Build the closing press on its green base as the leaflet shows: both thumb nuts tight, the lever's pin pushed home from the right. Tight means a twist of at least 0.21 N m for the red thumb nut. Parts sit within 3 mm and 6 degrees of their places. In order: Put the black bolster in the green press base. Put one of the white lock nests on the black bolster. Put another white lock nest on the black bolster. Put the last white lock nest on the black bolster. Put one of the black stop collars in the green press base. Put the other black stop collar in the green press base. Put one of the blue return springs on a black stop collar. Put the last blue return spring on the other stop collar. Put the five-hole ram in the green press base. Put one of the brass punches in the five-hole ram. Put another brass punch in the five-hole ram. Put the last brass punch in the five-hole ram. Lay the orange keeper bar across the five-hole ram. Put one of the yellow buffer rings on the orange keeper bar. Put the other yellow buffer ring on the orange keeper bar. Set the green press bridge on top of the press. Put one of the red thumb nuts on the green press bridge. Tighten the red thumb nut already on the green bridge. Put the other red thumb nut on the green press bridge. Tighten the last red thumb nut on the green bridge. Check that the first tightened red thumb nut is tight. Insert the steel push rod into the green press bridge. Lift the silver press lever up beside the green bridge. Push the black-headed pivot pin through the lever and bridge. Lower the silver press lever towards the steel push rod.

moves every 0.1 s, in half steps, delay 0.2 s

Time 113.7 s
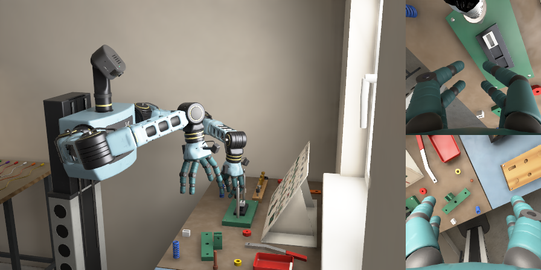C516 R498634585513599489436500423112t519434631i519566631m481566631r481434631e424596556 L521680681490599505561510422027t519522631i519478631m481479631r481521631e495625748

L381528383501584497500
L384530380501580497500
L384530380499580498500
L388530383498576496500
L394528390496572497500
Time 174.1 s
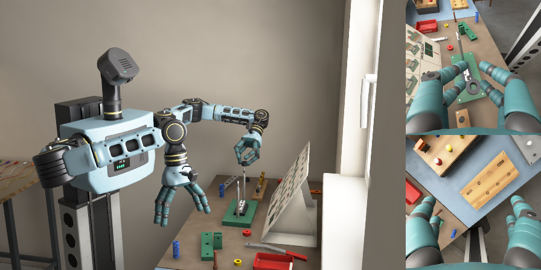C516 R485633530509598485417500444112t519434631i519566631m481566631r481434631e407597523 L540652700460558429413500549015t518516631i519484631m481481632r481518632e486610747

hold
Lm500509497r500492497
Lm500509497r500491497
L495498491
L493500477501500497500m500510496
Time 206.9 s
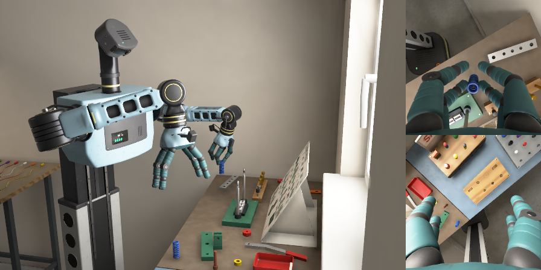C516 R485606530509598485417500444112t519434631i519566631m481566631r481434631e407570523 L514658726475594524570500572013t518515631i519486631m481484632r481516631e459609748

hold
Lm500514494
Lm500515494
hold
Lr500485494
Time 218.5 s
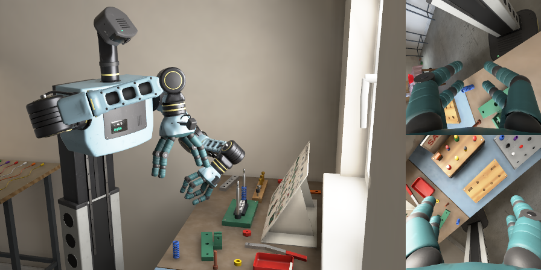C516 R485601530509598485417500444112t519434631i519566631m481566631r481434631e407564523 L484665633426565482550571549032t518524631i519476631m481476631r481523631e488636710

L375464384517542502500e573458332
L389482416526540489500e567436337
L412502444534536474500e559418348
L443522464536528461500e549402360
L478538480537522449500e540394376
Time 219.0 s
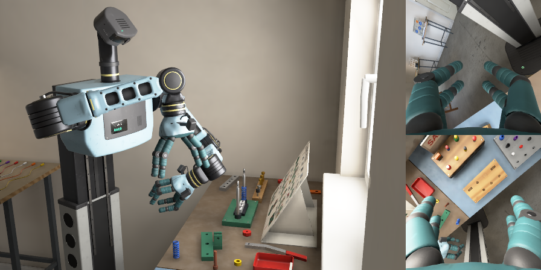C516 R485601530509598485417500444112t519434631i519566631m481566631r481434631e407565523 L458657604417555508554575539032t518524631i519476631m481476631r481523631e503632676

L511548490536514443500e529390390
L540550495531508439500e520392408
L563546496527500439500e513394421
L577538496522496442500e505406436
L583528495517494446500e500416448
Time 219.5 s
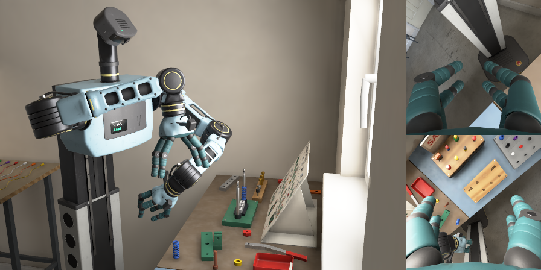C516 R485601530510598485417500444112t519434631i519566631m481566631r481434631e407564523 L454664599441572537579542545032t518524631i519476631m481476631r481523631e510612651

L579518495512494453500e497430459
L565510496508494462500e496446471
L548506498504496473500e495466482
L527502500e496480488
hold
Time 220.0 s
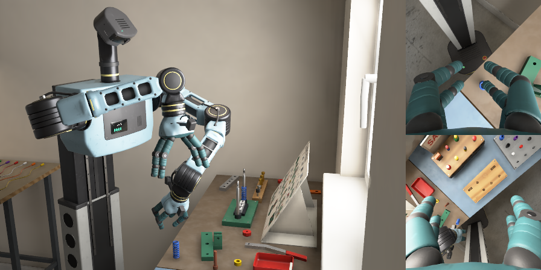C516 R485601530510598486417500444112t519434631i519566631m481566631r481434631e407565523 L471671598469584545586504551032t518524631i519476631m481476631r481523631e511595640

hold
hold
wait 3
L501500506
hold
hold
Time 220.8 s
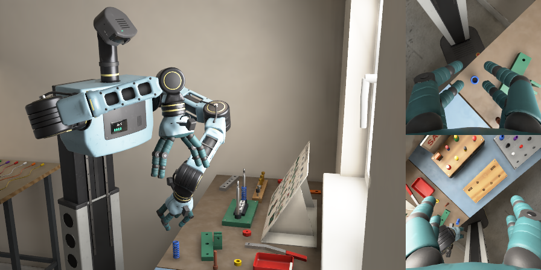C516 R485601530510598486417500444112t519434631i519566631m481566631r481434631e407565523 L473671598473585546586500551032t518524631i519476631m481476631r481523631e511594639

hold
hold
L497514508
L496532513
L496550513
L497558508
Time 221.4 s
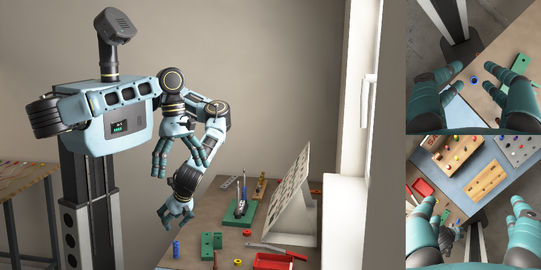C516 R485601530510598486417500444112t519434631i519566631m481566631r481434631e407565523 L473671598473585545586500551032t518524631i519476631m481476631r481523631e511594640

L498558505
L499554503
L499546503
L499538503
hold
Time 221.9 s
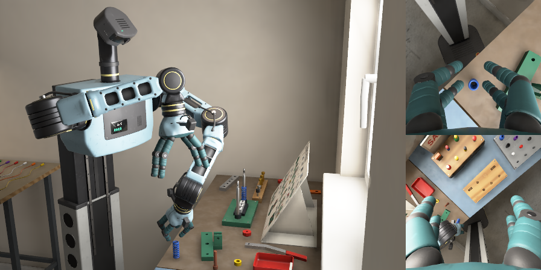C516 R485601530510598486417500444112t519434631i519566631m481566631r481434631e407565523 L473682599472584546586500551032t518524631i519476631m481476631r481523631e508600639

L500512504
hold
hold
hold
Lt500495500i500505500m500505500r500496500
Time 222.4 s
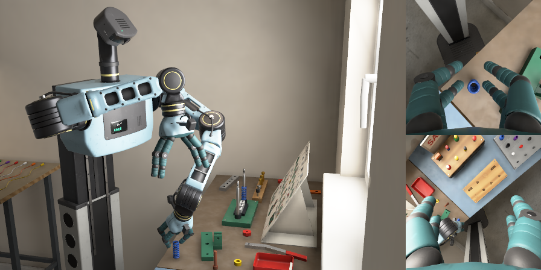C516 R485601530510598486417500444112t519434631i519566631m481566631r481434631e407565523 L473687600473585546586500551032t518524631i519476631m481476631r481523631e506603638

Li500510500
Li500505500r500496500
Lt500495500i500505500m500505500r500496500
Lt500496500i500503500m500505500r500496500
Lt500496500r500496500
Lt500499500i500501500m500502500r500499500
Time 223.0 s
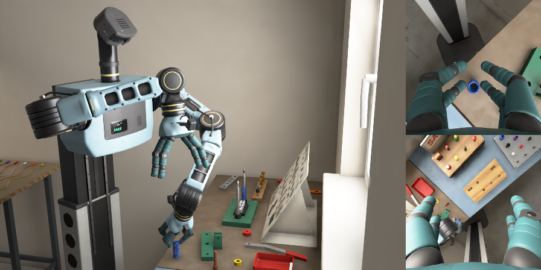C516 R485601530510598486417500444112t519434631i519566631m481566631r481434631e407565523 L473687600473585546586500551018t518517631i519483631m481482631r481519631e507603638

Lt500497498i500507497m500507497r500493497
L499494503t500493497i500513495m500514494r500487495
L504472507t500491496i500515494m500516493r500484494
L514446518t500492497i500512495m500517493r500483493
L540430547t500496499i500506497
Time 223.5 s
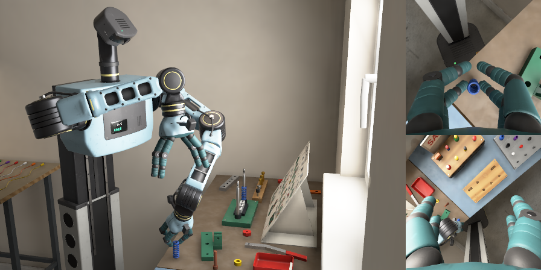C516 R485601530510598486417500444112t519434631i519566631m481566631r481434631e407565523 L473687600473585546586500551003t518511629i519492628m481485630r481517630e507602638

L570424579t501500500i500500499m500511496r500489496
L591424602t500506502i500492503m500502499r500498499
L600422615t500506503i500490504m500501501r500498501
L604422619i500491504
L604422619r500496501
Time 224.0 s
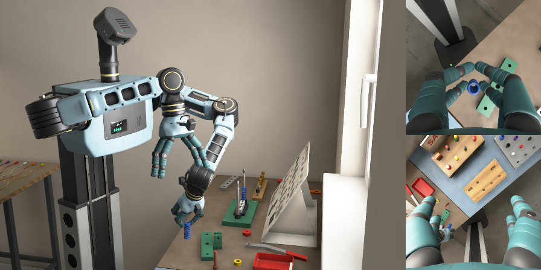C516 R485601530510598486417500444112t519434631i519566631m481566631r481434631e407565523 L484674611473585545586500551002t519511629i519493628m481484630r481517630e518593650

L603422620m500503500
L603422620r500495499
L604422622m500504499
L605424621m500505499r500495498
L600426615r500495498
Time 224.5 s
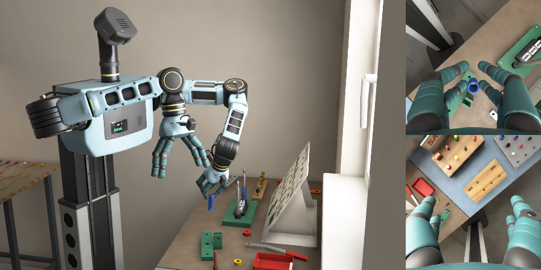C516 R485601530510598486417500444112t519434631i519566631m481566631r481434631e407565523 L505658635473585544586501552013t519515631i519486631m481483632r481517632e529580677

L591432606m500506498r500494498
L575444588e480476575
L555458566m500507498
L533474542r500494498
Lm500507498r500493498
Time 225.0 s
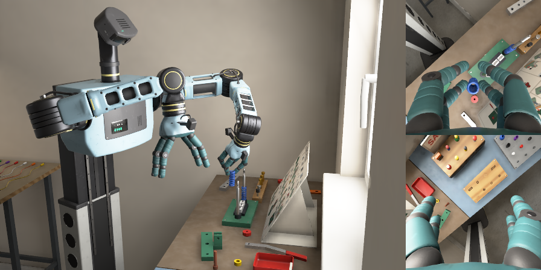C516 R485601530509598485417500444112t519434631i519566631m481566631r481434631e407565523 L524645656472585544586501552013t519515631i519486631m481483632r481516632e526574702

Lm500507497
Lm500508497r500493497
hold
Lr500492497
Lm500508497
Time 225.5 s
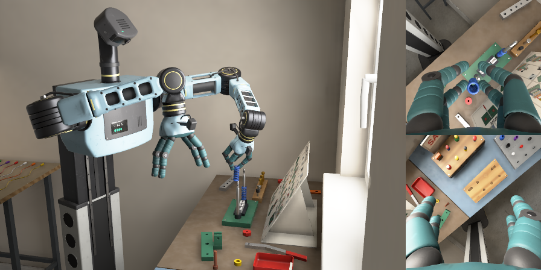C516 R485601530509598485417500444112t519434631i519566631m481566631r481434631e407565523 L527643660472585545586500551013t519515631i519486631m481484632r481516632e525572706

hold
L496498497m500509497r500491497
hold
hold
Lr500490496
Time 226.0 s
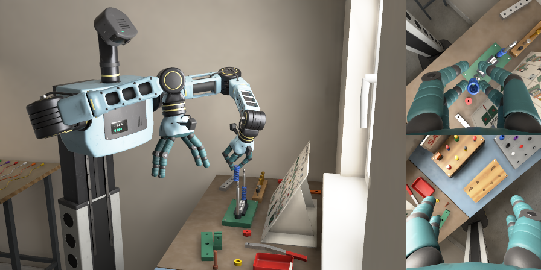C516 R485601530509598485417500444112t519434631i519566631m481566631r481434631e407565523 L527642660473585546586500551013t519515631i519486631m481484631r481516632e525572706

Lm500509496
Lm500510496
Lr500490496
L501498506
L505500513r500489496
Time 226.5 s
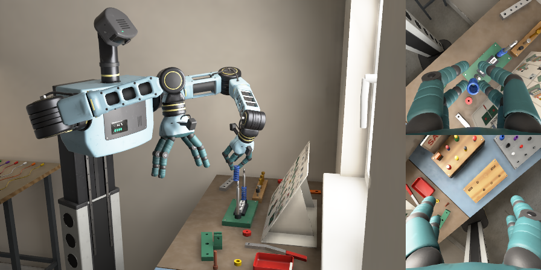C516 R485601530509598485417500444112t519434631i519566631m481566631r481434631e407565523 L527642659473585545586500551013t519515631i519486631m481484631r481516631e525572706

L507500521m500511496
L507500523501500502500
L506500520
hold
L501502506502500499500m500512496r500488496
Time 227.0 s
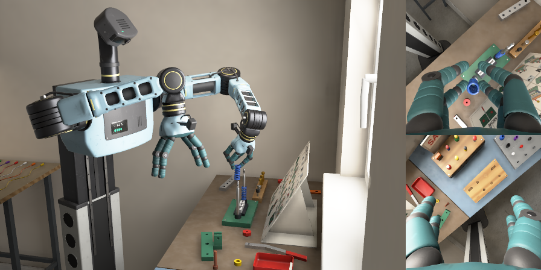C516 R485601530509598485417500444112t519434631i519566631m481566631r481434631e407565523 L529643663472584546586501551013t519515631i519486631m481484631r481516631e524573708

L499506503
L499514503
L498526501
L498534501
L498538501m500513496r500487496
